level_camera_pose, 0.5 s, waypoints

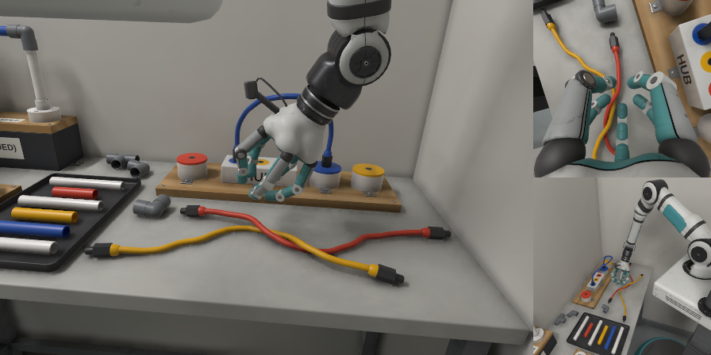R -4 237 533, -50 85 17, 85 45 28, 38, tips 0 -27 147, 25 -8 146, 15 22 146, -16 22 147, -26 -9 147. Base. Camera 321, 2 39 92, 100 -4 0
R499559383450585517585545528038t500500500i500500500m500500500r500500500l500500500 B500500500

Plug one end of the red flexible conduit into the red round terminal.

R482563386444581516578558477038m500501500
